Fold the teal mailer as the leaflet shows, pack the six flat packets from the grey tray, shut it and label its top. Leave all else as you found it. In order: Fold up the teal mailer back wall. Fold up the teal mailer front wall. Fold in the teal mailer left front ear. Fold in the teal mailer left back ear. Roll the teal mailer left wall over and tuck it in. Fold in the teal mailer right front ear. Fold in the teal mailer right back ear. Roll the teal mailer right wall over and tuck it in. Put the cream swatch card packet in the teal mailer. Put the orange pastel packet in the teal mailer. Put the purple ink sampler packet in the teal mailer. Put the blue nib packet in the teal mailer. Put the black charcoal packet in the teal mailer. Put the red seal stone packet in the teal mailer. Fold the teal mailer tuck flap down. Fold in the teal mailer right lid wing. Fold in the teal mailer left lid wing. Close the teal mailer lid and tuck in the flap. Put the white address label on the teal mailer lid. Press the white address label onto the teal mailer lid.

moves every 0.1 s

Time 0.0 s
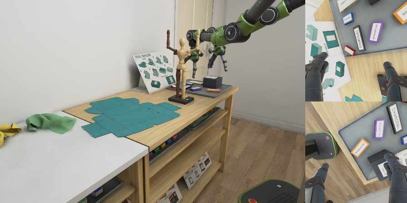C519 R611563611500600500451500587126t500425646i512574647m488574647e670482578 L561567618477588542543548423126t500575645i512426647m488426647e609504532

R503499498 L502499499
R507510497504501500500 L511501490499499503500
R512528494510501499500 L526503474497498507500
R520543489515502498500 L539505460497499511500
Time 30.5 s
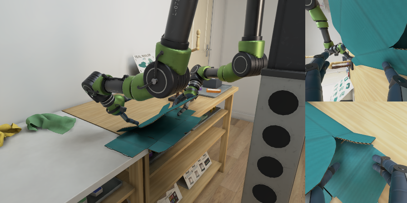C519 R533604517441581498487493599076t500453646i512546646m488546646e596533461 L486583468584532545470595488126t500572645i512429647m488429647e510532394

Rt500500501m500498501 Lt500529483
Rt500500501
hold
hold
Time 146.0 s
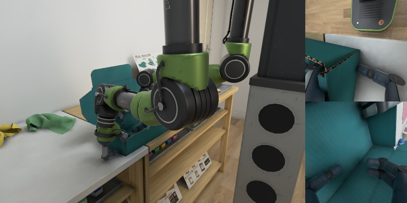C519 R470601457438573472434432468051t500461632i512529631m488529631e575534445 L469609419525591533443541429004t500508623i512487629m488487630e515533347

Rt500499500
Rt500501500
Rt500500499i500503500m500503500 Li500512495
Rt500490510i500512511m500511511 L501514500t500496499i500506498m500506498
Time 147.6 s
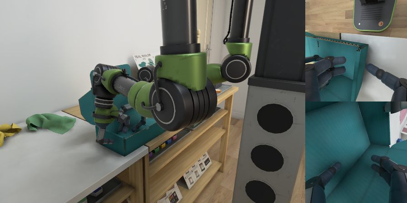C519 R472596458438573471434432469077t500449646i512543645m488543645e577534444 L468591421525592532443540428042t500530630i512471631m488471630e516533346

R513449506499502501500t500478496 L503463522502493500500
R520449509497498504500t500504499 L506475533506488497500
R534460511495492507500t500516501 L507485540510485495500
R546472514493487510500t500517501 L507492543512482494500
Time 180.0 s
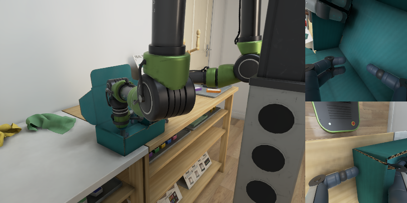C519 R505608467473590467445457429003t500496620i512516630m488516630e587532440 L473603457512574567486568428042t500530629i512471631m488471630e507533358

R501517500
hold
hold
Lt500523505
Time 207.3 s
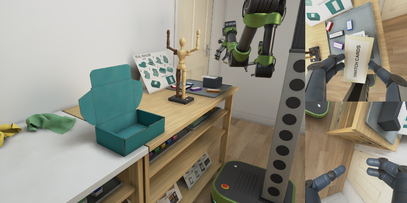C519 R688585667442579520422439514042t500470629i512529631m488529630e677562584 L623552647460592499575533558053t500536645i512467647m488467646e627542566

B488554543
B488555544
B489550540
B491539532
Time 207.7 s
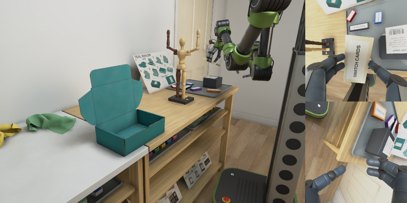C519 R664584645441579514420440504042t500470629i512529631m488529630e664562563 L601552617461592495567532567053t500536645i512467647m488466646e615542539

B494525521
B498511510
hold
hold
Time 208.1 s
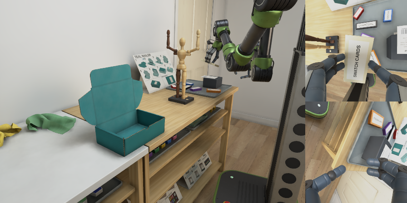C519 R659585641440579512420440502042t500470629i512529631m488529630e660562557 L598552612461592494565532569053t500536645i512467647m488467646e613541531

hold
hold
hold
hold
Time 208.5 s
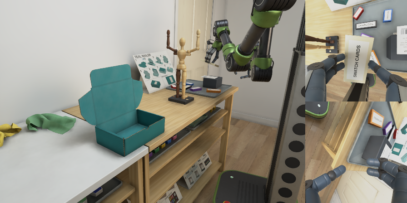C519 R659584641440579512420440502042t500470629i512529631m488529630e660562557 L597552612461592494565532569053t500536645i512467647m488467646e613542531

hold
hold
L492516487498506503500
L483531472497512506500
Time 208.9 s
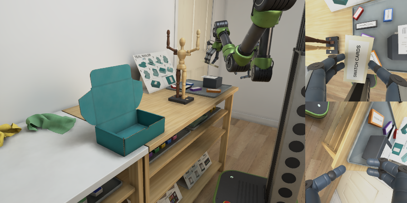C519 R660585642440579512420439502042t500470629i512529631m488529630e660562557 L596555611459591494567534566053t500536645i512467647m488467646e613542530

L476543459496517508500
L474544456496520508500
L474543454495521508500
L475540454495521508500
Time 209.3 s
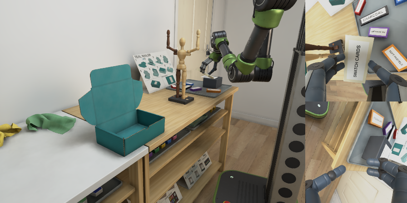C519 R659585641440579512420440502042t500470629i512529631m488529630e660562557 L588568598451587500575542550053t500536645i512467647m488467646e612553514

L475537453495521508500
L476533452496522508500
L477529451496522508500
L479525451496522508500
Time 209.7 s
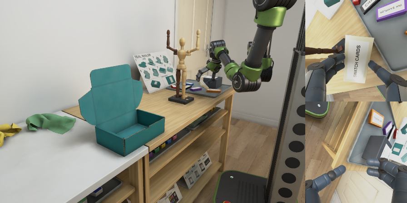C519 R659585641440579512420439502042t500470629i512529631m488529630e660562557 L579581581444582510581553525053t500536645i512467647m488467646e612560496

L481521452496522508500
L482517453496522508500
L483514454496522507500
L484510455496522507500
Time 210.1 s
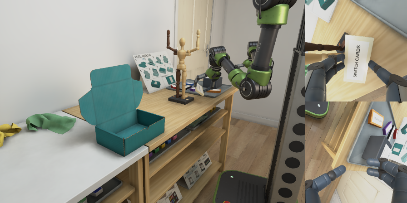C519 R659585641440579512420439502042t500470629i512529631m488529630e660562557 L573586567441578521580559504053t500536645i512467647m488467646e615563478

L486507456496522507500
L487504457496522507500
L488501459496522507500
L488498460496522507500
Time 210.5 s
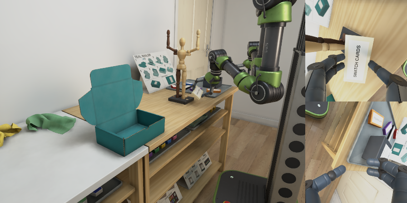C519 R659585641440579512420439502042t500470629i512529631m488529630e660562557 L567588551443574534572566478053t500536645i512467647m488467646e620563464

L488496462496521508500
L488494464495521508500
L488492466495521508500
L488491467494522508500
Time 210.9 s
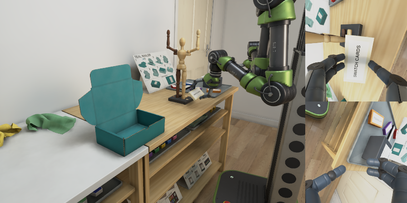C519 R659585641440579512420439502042t500470629i512529631m488529630e660562557 L564586541446572544560569460053t500536645i512467647m488467646e627561455

L486490467494522508500
L485489467493521508500
L483489467492520508500
L481489468491520508500
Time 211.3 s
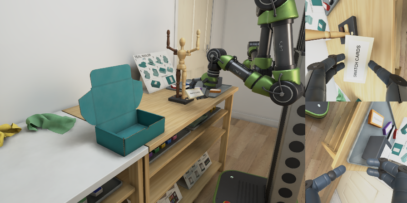C519 R659585641440579512420439502042t500470629i512529631m488529630e660562557 L559583530452571551541570442053t500536645i512467647m488467646e634560453

L478490467490520507500
L475491467489520507500
L470491465488519507500
L467492463487519507500
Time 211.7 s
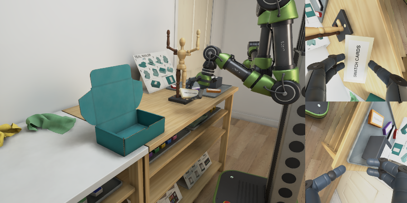C519 R659585641440579512420439502042t500470629i512529631m488529630e660562557 L549579517459574554517564425053t500536645i512467647m488467646e637560458

L463493459485518505500
L460495456484517504500
L456496454484516503500
L454496452484516501500
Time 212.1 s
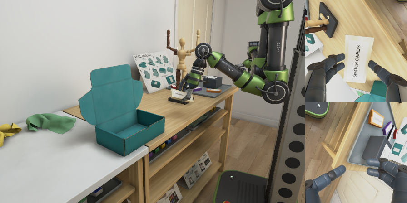C519 R659585641440579512420439502042t500470629i512529631m488529630e660562557 L538578504466580549500552415053t500536645i512467647m488467646e630562466

L453497451484516500500
L454497450484516499500
L454497450485515497500
L454497449486515496500
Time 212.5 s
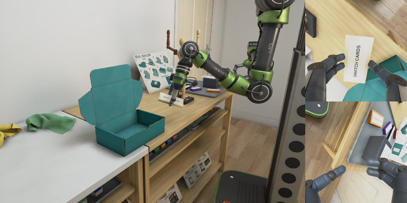C519 R659585641440579512420439502042t500470629i512529631m488529630e660562557 L520577485477589538482535408053t500536645i512467647m488467646e614563471

L454497449487516494500
L454497450488517493500
L455497452489518492500
L456498455490519492500
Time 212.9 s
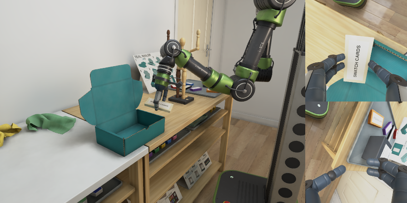C519 R659585641440579512420440502042t500470629i512529631m488529630e660562557 L505577468492595529466525410053t500536645i512467647m488467646e594560470

L459499459492520491500
L461501465494520491500
L464503471496520491500
L468504477497520491500
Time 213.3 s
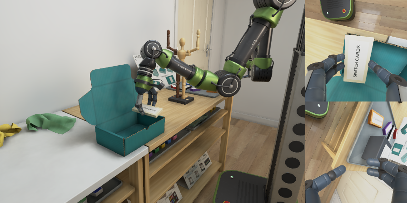C519 R659584641440579512420440502042t500470629i512529631m488529630e660562557 L492578456510597523448525418053t500536645i512467647m488467646e577554467

L479503486498514494500
hold
hold
hold
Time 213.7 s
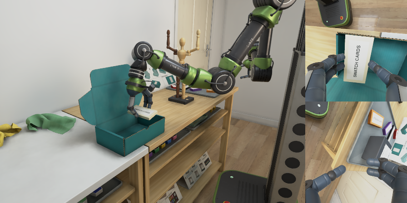C519 R659584641440579512420440502042t500470629i512529631m488529630e660562557 L488579454516597520441526423053t500536645i512467647m488467646e570551465

hold
L501499500
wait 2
L501499501
hold
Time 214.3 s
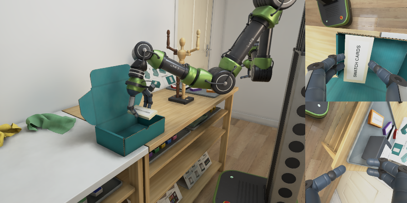C519 R659584641440579512420440502042t500470629i512529631m488529630e660562557 L488579454516597520441526423053t500536645i512467647m488467646e570551465

hold
L496514505495501504500
L493529509490501508500
L494543510488500509500
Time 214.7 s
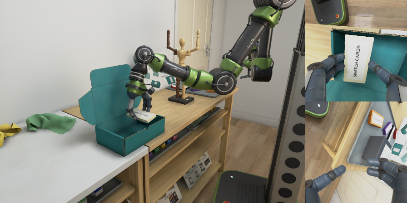C519 R659584641440579512420440502042t500470629i512529631m488529630e660562557 L487585455511598514440518422053t500536645i512467647m488467646e572552467

R501500500 L497546506488500509500
L499545503491500507500
L500539501493500506500
L501531501
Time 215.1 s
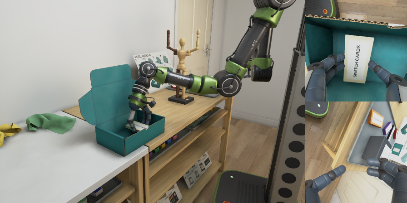C519 R659585641440579512420440502042t500470629i512529631m488529630e660562557 L486600456503600503439505421053t500536645i512467647m488467646e579555470

L502523500
L501513500
hold
hold
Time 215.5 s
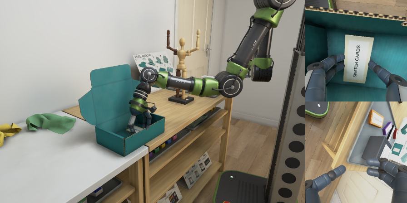C519 R659584641440579512420440502042t500470629i512529631m488529630e660562557 L486604456502600502439503421053t500536645i512467647m488466646e581556470

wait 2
Lt500492499i500507499m500507499
Lt500501500i500501500m500501500
Lt500502500i500499500m500499500
Lt500503500i500498500m500498500
Lt500504500i500496500m500496500
Lt500506500i500493500m500493500
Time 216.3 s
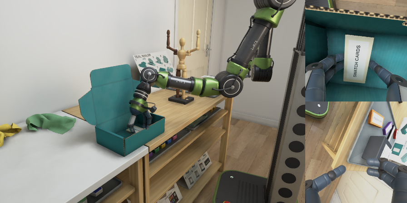C519 R659585641440579512420440502042t500470629i512529631m488529630e660562557 L486604456502600502439503421057t500538645i512464647m488464646e581556470

Lt500507501
Lt500507501m500496500
Lt500507501m500499500
hold
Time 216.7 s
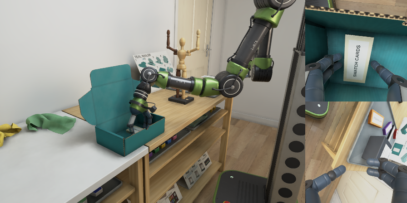C519 R659585641440579512420440502042t500470629i512529631m488529630e660562557 L486604456502600502439503421069t500544646i512458647m488458646e581556470

L501490499501500499500
L501471499503500498500
L501451498506500495500t500499500
L503440496511500491500t500496500
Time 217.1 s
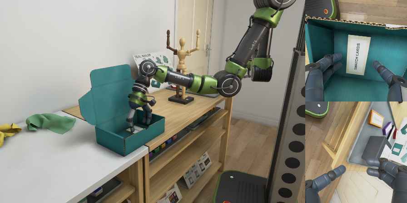C519 R659584641440579512420440502042t500470629i512529631m488529630e660562557 L486597456504600505439506421072t500547646i512458647m488458646e579555470

L508442497515498491500
L515452500517494494500
L521466507517490499500
L524478516515486504500
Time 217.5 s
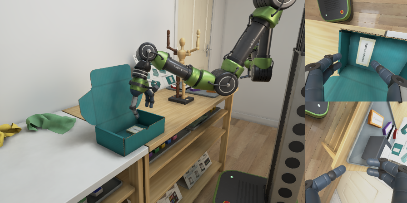C519 R659584641440579512420440502042t500470629i512529631m488529630e660562557 L491579457509596525446526420069t500544646i512458647m488458646e574553466

L525486525514484507500
L525490532513483508500
L526491537513482508500
L527492541513482507500
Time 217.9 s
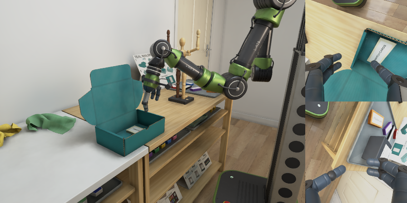C519 R659584641440579512420440502042t500470629i512529631m488529630e660562557 L498575469493591540460534415069t500544646i512458647m488458646e584557468

L528491544514482506500
L530491547514482505500
L531491549514482505500
L533491550514482504500
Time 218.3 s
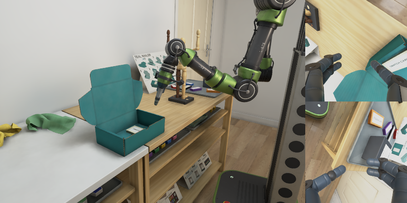C519 R659585641440579512420440502042t500470629i512529631m488529630e660562557 L508572485477583550476545414068t500544646i512458647m488458646e597561471

L534490549514482504500
L535490548514481503500
L536491546514481502500
L536491544514481501500
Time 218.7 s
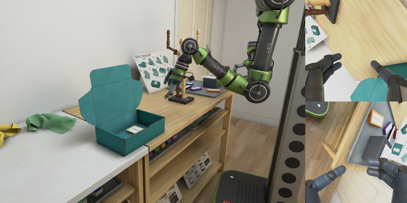C519 R659585641440579512420440502042t500470629i512529631m488529630e660562557 L519569502462574556493558419068t500544646i512458647m488458646e612563472

L536492541514481500500
L535492538514481500500
L535493535514481499500
L534494531513480498500
